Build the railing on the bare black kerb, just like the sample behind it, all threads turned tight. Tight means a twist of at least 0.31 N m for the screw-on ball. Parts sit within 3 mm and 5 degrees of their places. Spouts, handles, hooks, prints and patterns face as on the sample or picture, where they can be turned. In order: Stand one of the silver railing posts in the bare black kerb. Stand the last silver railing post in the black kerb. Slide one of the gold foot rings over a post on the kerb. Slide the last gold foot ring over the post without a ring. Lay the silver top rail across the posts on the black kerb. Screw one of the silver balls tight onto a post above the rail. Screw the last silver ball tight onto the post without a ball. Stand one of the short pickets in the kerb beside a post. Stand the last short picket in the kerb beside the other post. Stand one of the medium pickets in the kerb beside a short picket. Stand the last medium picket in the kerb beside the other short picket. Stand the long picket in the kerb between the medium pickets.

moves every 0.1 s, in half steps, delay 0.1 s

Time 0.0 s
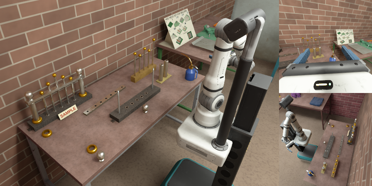C536 R628673602449507585585487552110e604602516

hold
B501500504
B503500515
B507500531
R497500500 B510500550
B513500568
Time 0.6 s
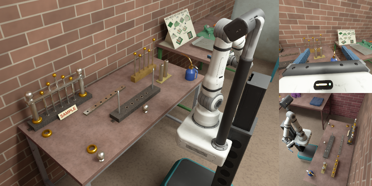C536 R623673603446507584583487555110e603602517

R498500501 B515500583
B517500596
R496500501 B517499605
B517499612
R500500500500498500500 B517500613
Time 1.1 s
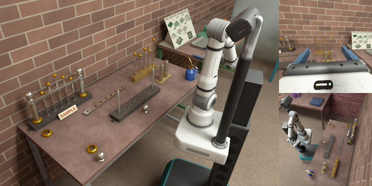C536 R597673606430507571570487570110e595602517

B515498608
R503500501500500500500 B512497598
B511499584
B508498565
R503500501 B503496544
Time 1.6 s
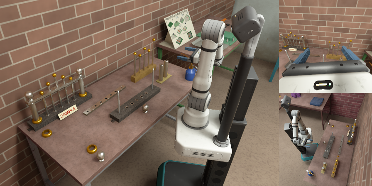C536 R568672601415507553552487585110e586602515

hold
R501500498
hold
hold
hold
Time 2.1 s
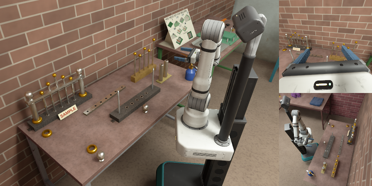C536 R564673600413507548547487587110e586602515

hold
hold
hold
hold
hold
B500500500 E495500
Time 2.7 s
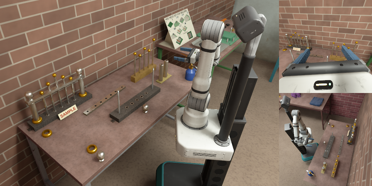C536 R563673600413507548547487587110e585602515

E474500
E445500
E422500
E418500
E437500
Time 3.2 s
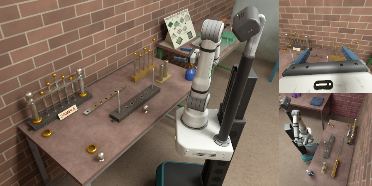C536 R563673600413507548547487587110e585602515

hold
hold
hold
hold
hold
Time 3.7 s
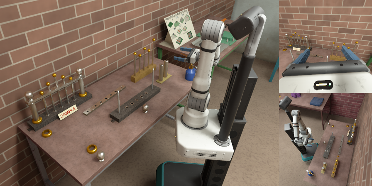C536 R563673600413507548547487587110e585602515

hold
R499506516498502497460
R497516534495504493460
R495530562490510490460
R497540586488514487460
R496548601484516484460
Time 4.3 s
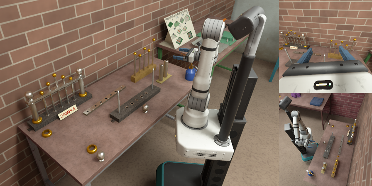C536 R563677609415514552550488586088e587602518

R495550610484518484500
R495552610483518483500
R495552610483518483500
R498552610481518484500
R498552610481520484500
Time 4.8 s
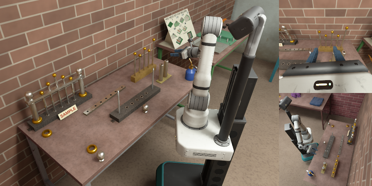C536 R561690636427533559561493579052e590604536

R496552608481520484500
R496552608480520485500
R496554608481520487500
R497554606481520487500
R497558598481520487500
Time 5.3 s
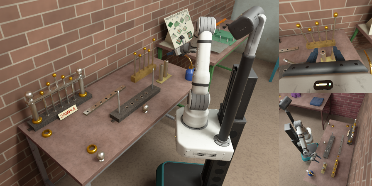C536 R560703664442552562572497569052e589611556

R498558587482518488500
R500550562487514492500
R500536534491510494500
R502518513
hold
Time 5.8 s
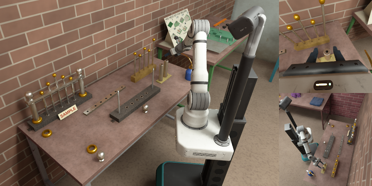C536 R560715680454564561580500560052e586620571

hold
hold
R495510506
R490522514
R485538523498500501500
R484548526
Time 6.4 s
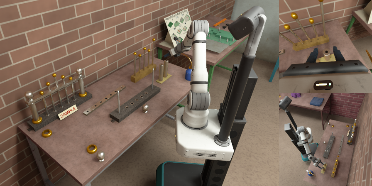C536 R559718682454564561580500560052e586622574

R487556519
R494556509
R498554501
R500550500
R500538500
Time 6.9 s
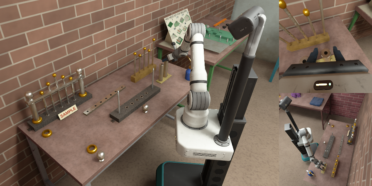C536 R557731686454564561580500560052e585630583

R500524500
R502510499
hold
R500500500
hold
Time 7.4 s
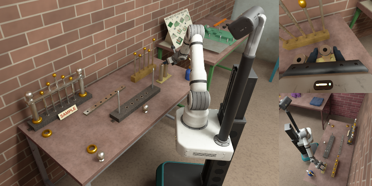C536 R557737686454564561580500560052e585632586

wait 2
R500500500500500500460
R500500500500500500460
R500500500500500500460
R500498500500500500460
R500498500500500500460
hold
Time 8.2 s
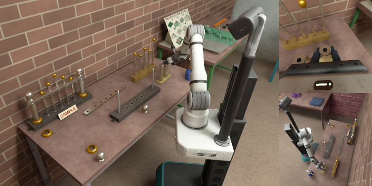C536 R557737686454564561580500560035e584632586

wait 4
R500486500
R500470500
R502452499
R502438499
R500428500500498500500
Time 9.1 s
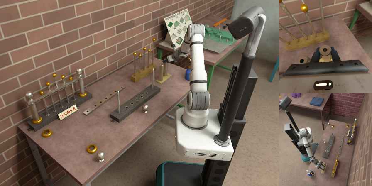C536 R557732686454564561580500560035e584630583

R499418498500496500500
R499406498500494500500
R498394497500492500500
R492390489500490500500
R485394476500490500500
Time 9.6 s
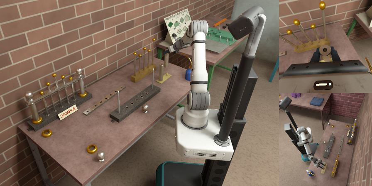C536 R556710685452565559577500563035e585621573

R473408453501490502500
R462422434501490502500
R453438418500490500500
R450448413500490500500
R449454411500490500500
